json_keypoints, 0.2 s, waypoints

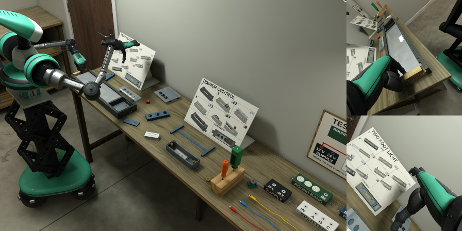R 596 -280 1163, 35 -3 -94, 88 35 32, 96, tips 15 -36 106, 21 129 107, 4 130 108, -13 131 104, -30 123 86. L 402 107 933, 0 0 -100, -1 100 0, 7, tips 15 -30 125, 15 -60 126, 7 -44 71, -10 -40 63, -21 -40 57. Base. Camera -542 -1937 2232, 53 57 -62, 74 -67 2
{"right": {"points": [554.5, -276.4, 1275.2, 544.9, -300.0, 1144.4, 647.4, -259.9, 1181.1], "thumb": [15.0, -36.4, 106.2], "index": [21.1, 129.5, 106.8], "middle": [3.9, 130.4, 108.2], "ring": [-12.6, 130.7, 104.1], "little": [-30.2, 123.1, 85.8]}, "left": {"points": [401.9, 106.6, 1052.9, 401.5, 120.0, 932.8, 401.8, 93.0, 932.9], "thumb": [14.8, -30.3, 124.6], "index": [15.4, -60.4, 125.8], "middle": [6.8, -44.1, 70.7], "ring": [-9.8, -40.4, 62.7], "little": [-21.1, -39.9, 56.6]}, "base": [0.0, 0.0, 0.000]}

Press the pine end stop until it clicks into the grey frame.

{"right": {"points": [554.6, -276.2, 1275.2, 545.0, -299.7, 1144.4, 647.5, -259.6, 1181.1], "thumb": [15.5, -36.4, 105.9], "index": [21.1, 129.4, 107.1], "middle": [4.0, 130.2, 108.1], "ring": [-12.7, 130.2, 104.7], "little": [-30.8, 124.7, 83.3]}, "left": {"points": [402.1, 106.4, 1055.6, 401.8, 116.5, 935.6, 401.9, 96.5, 935.6], "thumb": [14.9, -32.2, 124.2], "index": [16.4, -55.9, 124.6], "middle": [6.7, -44.1, 70.5], "ring": [-9.9, -40.4, 62.5], "little": [-20.7, -40.0, 57.1]}, "base": [0.0, -0.1, 0.000]}
